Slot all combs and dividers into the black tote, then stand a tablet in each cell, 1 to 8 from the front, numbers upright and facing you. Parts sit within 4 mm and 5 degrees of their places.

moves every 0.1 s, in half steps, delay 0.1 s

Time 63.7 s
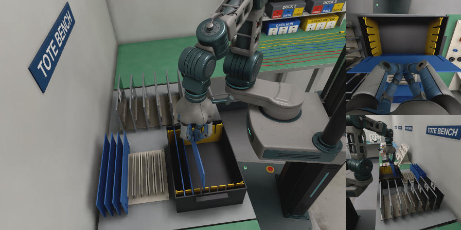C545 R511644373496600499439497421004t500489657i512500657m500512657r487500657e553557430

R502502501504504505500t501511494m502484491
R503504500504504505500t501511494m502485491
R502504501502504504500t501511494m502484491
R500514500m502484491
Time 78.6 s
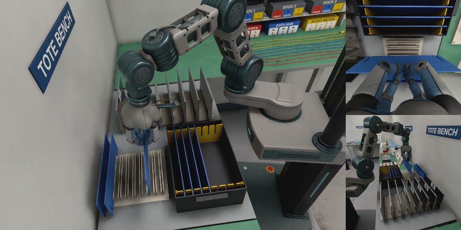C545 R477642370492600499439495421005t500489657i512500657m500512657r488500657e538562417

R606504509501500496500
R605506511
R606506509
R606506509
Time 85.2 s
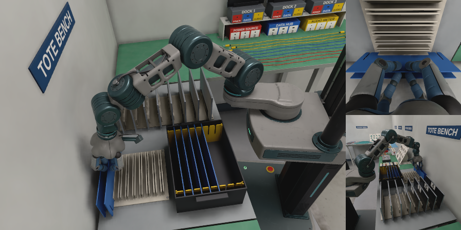C545 R437671366478597497440484422015t500483657i518500658m500517658r483500658e510583401

Rt500505500i494500500m500494500r505500500
Rt500501500i494500500m500494500r505500500
Rt500499500i497500500m500499500r501500500
Rt500504497i495500496m500493495r506500496
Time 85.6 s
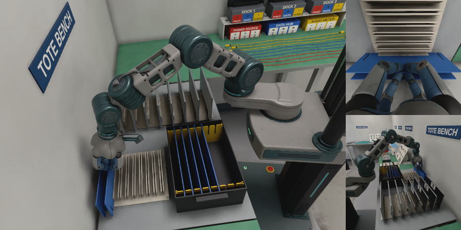C545 R437671366478597497440484422009t500486658i514500659m500513659r486500659e511582401

R500498500t500509495i489500493m500488492r512500493
R500480500t500511494i485500490m500483490r516500490
R504456501i486500492r515500492e511488508
R520438502501500496500t500509496m500485492r514500492e519480511
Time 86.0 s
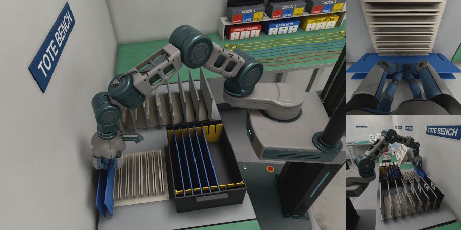C545 R437669366478597497440484422005t500488656i513500657m500512657r488500657e512581402

R541434505503500490500
R563432505501498488500
R579434507503498490500
R586434510501500491500
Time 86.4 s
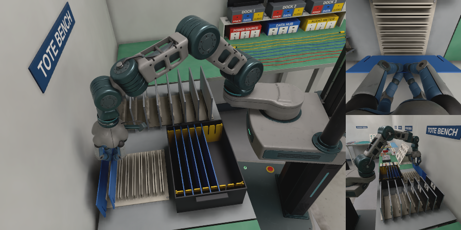C545 R447655367484599498440488421005t500488657i512500657m500512657r488500657e520573405

R587438508501500491500
R593450510501500491500
R600464512501500491500
R605482511
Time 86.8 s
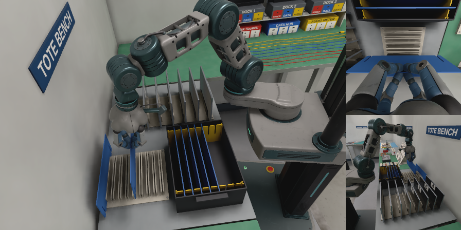C545 R466643369489599498439492421005t500488657i512500657m500512657r488500657e533564413

R608496510502500494500
R610504511
R608506510501500496500
R610506511501500496500
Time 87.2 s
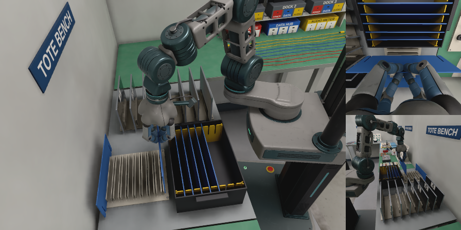C545 R489642372491600499439494421005t500488657i512500657m500512657r488500657e546559422

R610504511501500496500
R610504511501500496500
R608506510502500494500
R605506511
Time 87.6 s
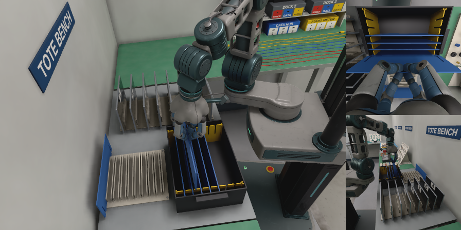C545 R512643374493600499439495421005t500488657i512500657m500512657r488500657e556557432

R596504509501500496500
R576502507
R548502505501500496500
R523502502
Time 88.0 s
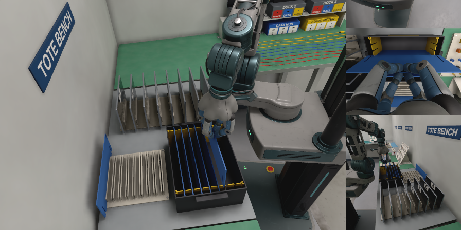C545 R530644376494600499439496421005t500488657i512500657m500512657r488500657e560557440

hold
hold
R500500500
hold
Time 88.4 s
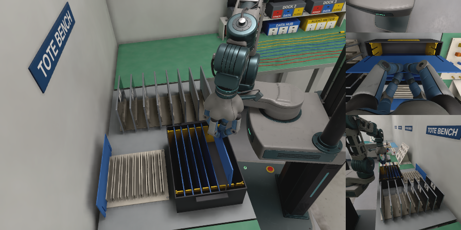C545 R531644376496600500439497421005t500488657i512500657m500512657r488500657e560557440

hold
R500504500500500503500
R501510498500500507500
R501520498
R500528500
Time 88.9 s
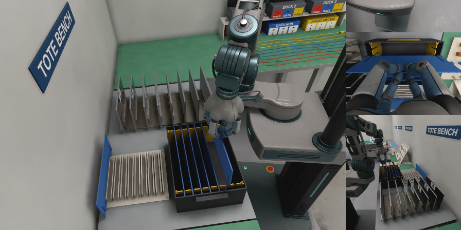C545 R532646376493600500439495421005t500488657i512500657m500512657r488500657e559557440

R499540502
R500548500
R500562500
R500574500
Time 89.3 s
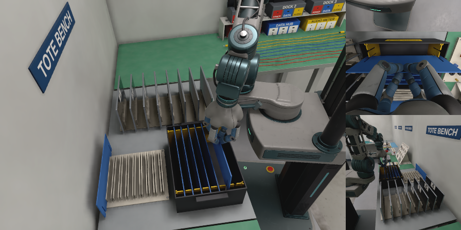C545 R531655376493600500439495421005t500488657i512500657m500512657r488500657e558557435

R500574500
R500562500
R500542500
R500524500
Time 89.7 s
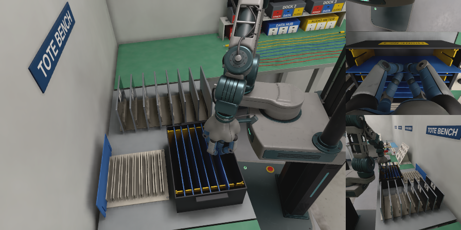C545 R531670376493600500439496421005t500488657i512500657m500512657r488500657e555557426

R502512501
hold
hold
R500498500i486499492r513499492
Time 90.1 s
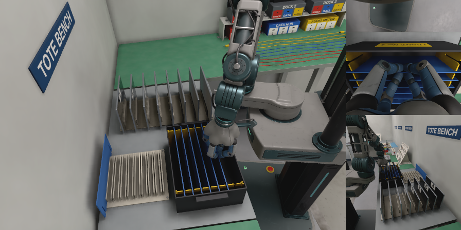C545 R531672376493600500439495421005t500488657i512500657m500512657r488500657e554557425

Rt500507497i490499495m500489495r510499495
R500500500t500502499i496500498m500496498r503500498
R500502500t500499500i501500500m500501500r499500500
Rt500497500i503500500m500503500r497500500
Rt500495500i505500500m500505500r495500500
hold
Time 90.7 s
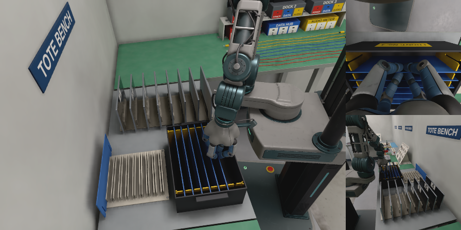C545 R531672376493600500439495421009t500486657i515500657m500514657r486500657e554557425

R500496500
R497472500t500498500m500503500r498500500
R493450500i501500500
R472454498499502504500i501500500
